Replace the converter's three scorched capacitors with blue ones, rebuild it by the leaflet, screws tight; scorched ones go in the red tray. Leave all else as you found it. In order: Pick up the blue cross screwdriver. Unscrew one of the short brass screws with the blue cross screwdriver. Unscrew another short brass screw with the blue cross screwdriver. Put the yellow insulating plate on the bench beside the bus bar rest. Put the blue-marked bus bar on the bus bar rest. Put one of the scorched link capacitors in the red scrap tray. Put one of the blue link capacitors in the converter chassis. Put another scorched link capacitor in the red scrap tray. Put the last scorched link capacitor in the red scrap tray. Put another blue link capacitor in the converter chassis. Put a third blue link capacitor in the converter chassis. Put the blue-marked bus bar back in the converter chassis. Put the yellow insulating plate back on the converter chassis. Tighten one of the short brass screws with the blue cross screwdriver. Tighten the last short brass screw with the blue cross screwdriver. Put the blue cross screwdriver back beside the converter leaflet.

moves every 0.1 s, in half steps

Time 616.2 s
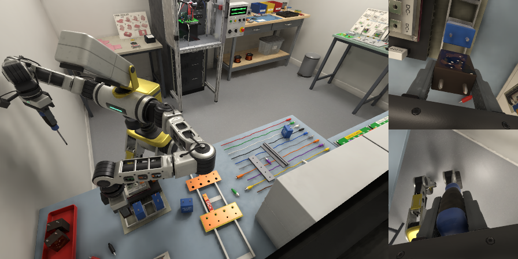C543 R351629395500600500410500543029e304593446 L436668324500600500549500413050e506618340

L471442532500480500500
L452466553500468500500
L436486567500458500500
L426496565500452500500e430470477
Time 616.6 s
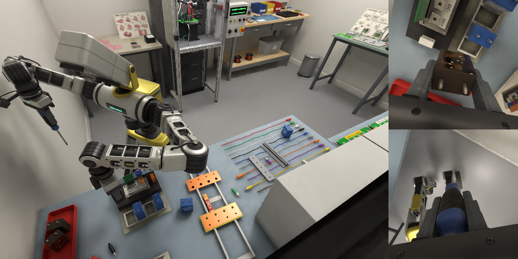C543 R351629395500600500410500543029e304593446 L426660334500600499567500426050e498612337

L416498554502450501500e418470477
L407500535502448501500e405476480
L400502515502448501500e399482486
L398504499500450500500e397486492
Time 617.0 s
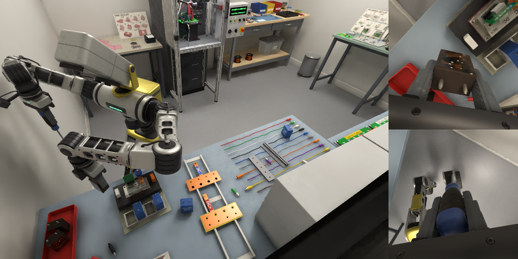C543 R351629395500600500410500543029e304593446 L406660342501600500590500457050e477607333

L398508490499450502500e401492498
L405522476499448502500
L414536460499448502500
L422546448499450502500
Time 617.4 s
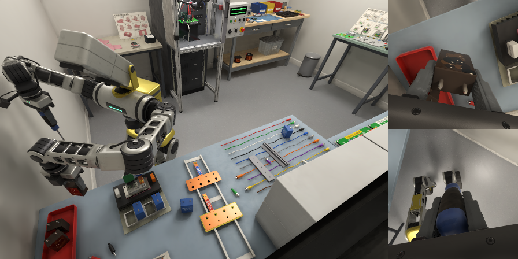C543 R351629395500600500410500543029e304593446 L387663339501600500599499490050e457607333

L426552441499450502500
L432556443499452502500
L440560445499456502500
L456562457499466502500
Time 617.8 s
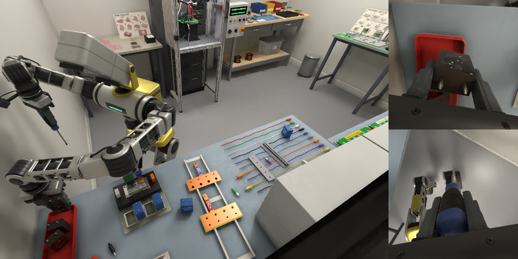C543 R351629395500600500410500543029e304593446 L370676326500600501595500530050e441615336

L473564472498478499500
L486556485
L497544493499498502500
L502528497
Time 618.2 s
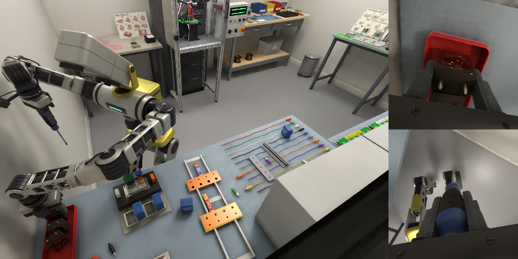C543 R351629395500600500410500543029e304593446 L366687323501600500592499539050e435623337

L503514499
hold
hold
L501500498
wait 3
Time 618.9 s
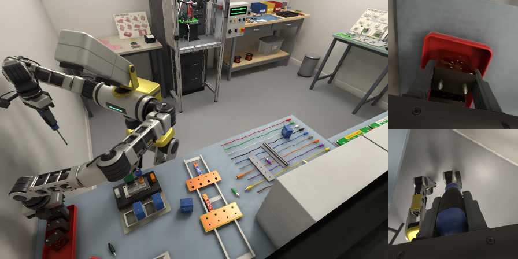C543 R351629395500600500410500543029e304593446 L366690323500600500592500539050e436624337

L500500500500500500510
hold
hold
hold
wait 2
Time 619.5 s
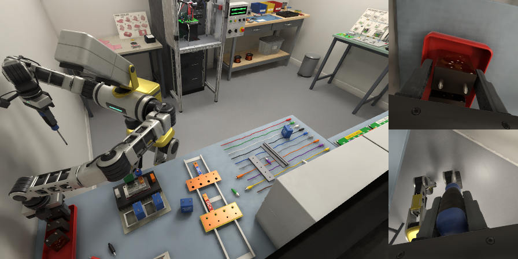C543 R351629395500600500410500543029e304593446 L366690323500600500592500539060e436624337

L500490500
L500476500
L500456500
L500442500
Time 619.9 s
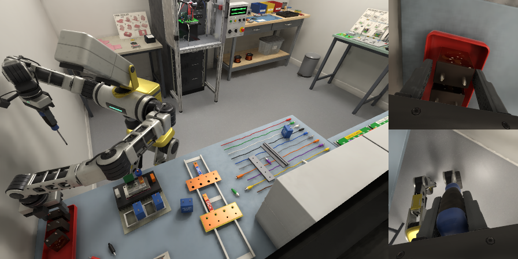C543 R351629395500600500410500543029e304593446 L366685323500600500592500539060e436621337

L500430500
L500424500
L500420500
L499424502
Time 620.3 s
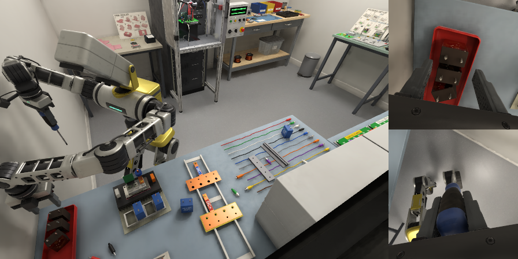C543 R351629395500600500410500543029e304593446 L366669323500600500592500539060e437613338

L500438500e497466510
L502458501e496474507
L500480500
hold
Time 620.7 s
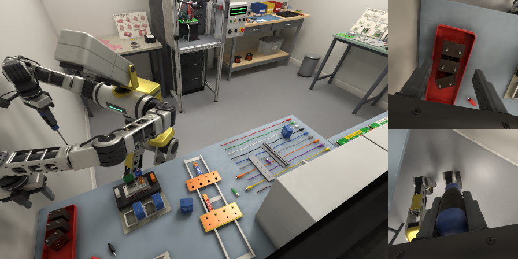C543 R351629395500600500410500543029e304593446 L366659323500600500592500539060e436608340

L500500500
hold
B499500499
B492500494
B480500484
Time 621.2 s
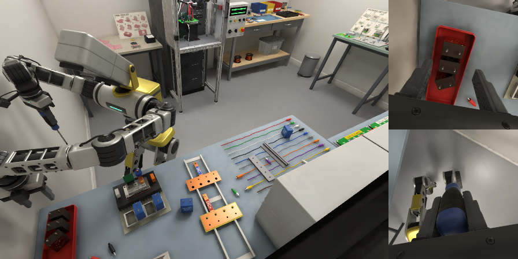C543 R351629396500600500410500543029e305593448 L365659324500600500592500539060e436608341

B467501473
B455502463
L500498504 B446502456
R501498503 B441502451
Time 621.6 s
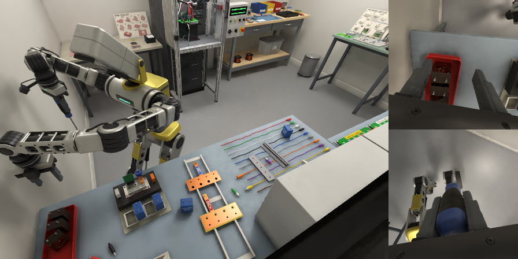C543 R356629420500600500415500553029e315593477 L363659347500600500596500529060e434608356

B440503450
B442503451
B447502455
B456502462
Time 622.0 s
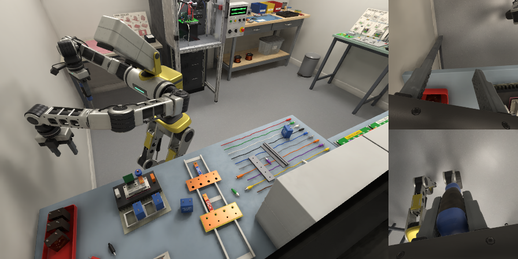C543 R366629449500600500423500564029e335593515 L363659376500600500599500516060e435608378

B467501472
L499502495 B479501483
L499502495
B500500505
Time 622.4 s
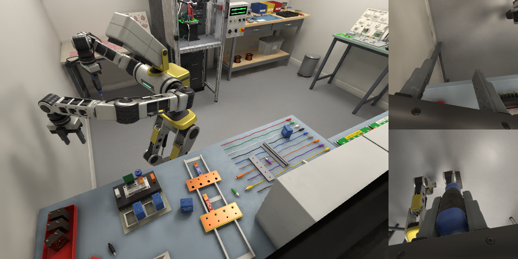C543 R373629465500600500428500569029e345593529 L365659392500600500600500508060e437608386

B502499515
R501500498 B501500523
L503500499 B500500532
B499500541
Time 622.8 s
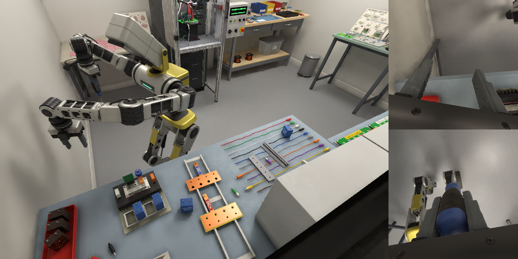C543 R374629459500600500423500564029e342593521 L371659385500600500599500515060e443608384

R499500497 B499500548
L502500501 B499500555
B499500562
B500500568
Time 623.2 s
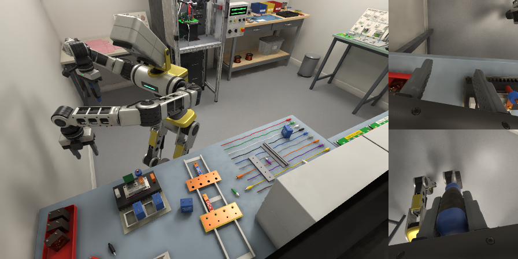C543 R379629447500600500415500553029e338593501 L386659374500600500596500529060e460608383

L501498498 B500500572
B500500575
B500500578
L502500501 B500500580
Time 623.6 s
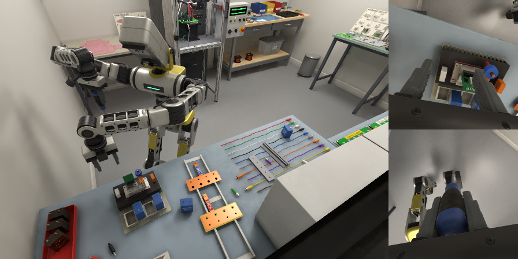C543 R391629428500600500404500529029e337593473 L417659359500600500585500552060e484608386

B500500580
R502500501 B500500579
B500500578
B500500575
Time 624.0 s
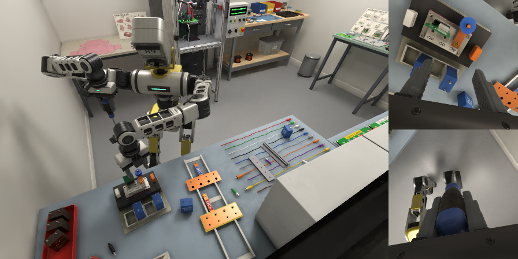C543 R407629414500600500400500505029e344593444 L449659353500600500570500571060e507608396

B500500571
B500500566
B500500560
B500500554
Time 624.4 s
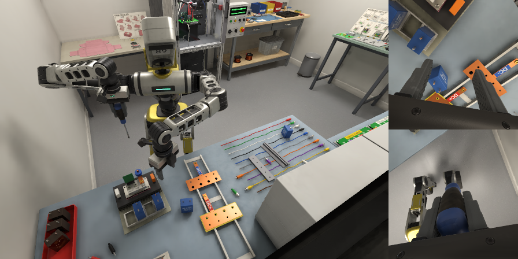C543 R421629406500600500401500487029e355593421 L473659354500600500556500583060e524608408

L497500501 B500500547
B500500538
B500500530
L498500499 B500500521
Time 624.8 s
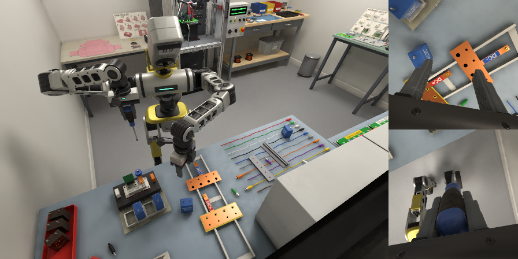C543 R432629401500600500404500473029e363593409 L491659357500600500543500590060e533608416

B500500512
R497500501 L498500499
hold
hold
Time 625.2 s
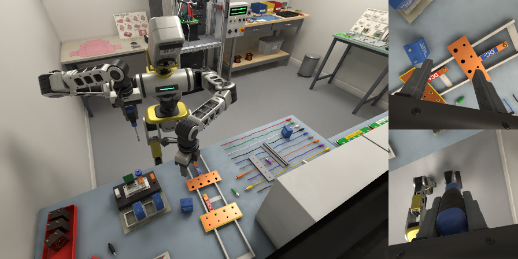C543 R434629401500600500404500471029e365593407 L494659358500600500541500591060e534608418

R500498500
hold
hold
L514502508500498500500
L531504519500496500503
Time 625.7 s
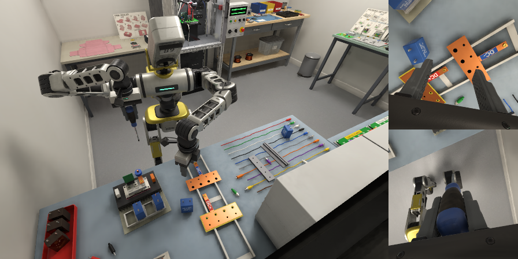C543 R434629401500600500404500471029e365593407 L495659358500600500541500591060e535608418

L553506532500494500500
L572508543500494500500
L584508551500492500500
L589508554500492500500
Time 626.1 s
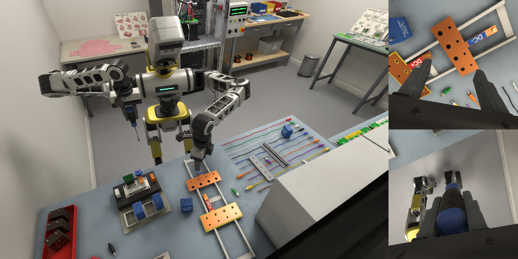C543 R434629401500600500404500471029e364593407 L509661367500600499536501593063e552607426

L590510556502492501500
L590512556502490501503
L591512555501490498500e566504565
L591510555501490498500e562504572
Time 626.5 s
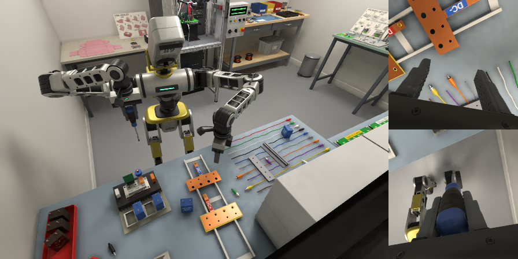C543 R434629401500600500404500471029e364593407 L527663378500600499531501595066e569609440

L590510556502492501500e556510573
L590510556502492501500
L591510555501490498500
L591510555501490498503
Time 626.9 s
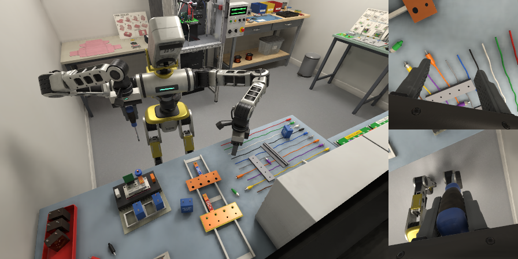C543 R434629401500600500404500471029e365593407 L549666392500600499523501597066e581612457

L593510556501492498500
L591510555500492500500
L591510555500490500500
L590512556503490499500
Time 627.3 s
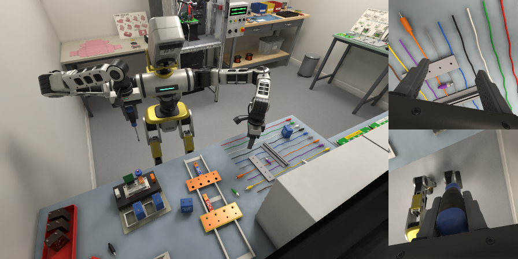C543 R434629401500600500404500471029e365593407 L570668404500600499516501599069e587617474

L590512556501490498500
L591510555500490500503
L591510555500492500500
L590510556501492498503
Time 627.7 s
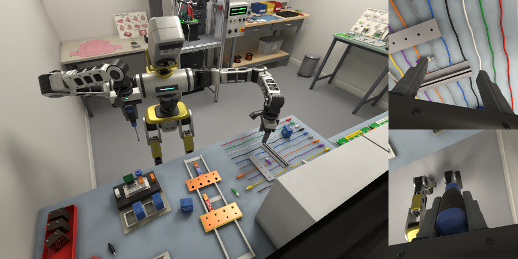C543 R434629401500600500404500471029e365593407 L587670414499600499510501600072e589622488

L590510556501490498500
L591510555500490500500
L591512555500492500500
L590512556501492498503
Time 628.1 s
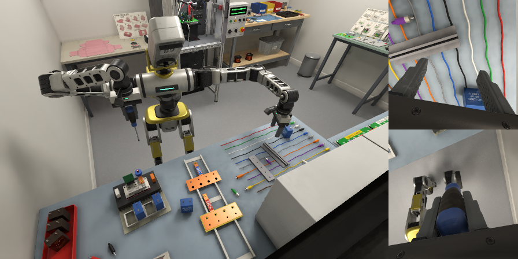C543 R434629401500600500404500471029e365593407 L610673428499600499503501600073e589625497

L590510556501490498500
L589510554501490498500
L586510552501492498500
L579510547501492498500
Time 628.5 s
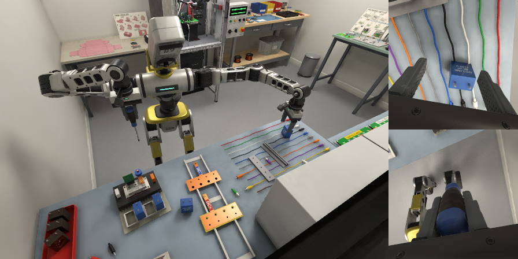C543 R434629401500600500404500471029e365593407 L627675439500600500496500600076e588626499

L558506535
L536504522498496499500
L518502509
hold
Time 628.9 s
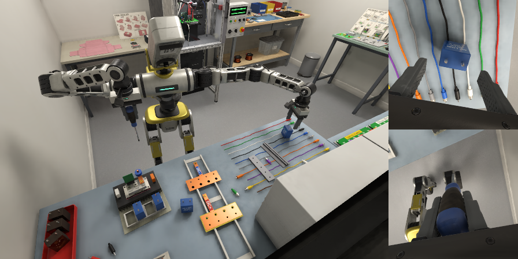C543 R434629401500600500404500471029e365593407 L639676446500600499492501600076e588626498

hold
hold
hold
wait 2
L501500498
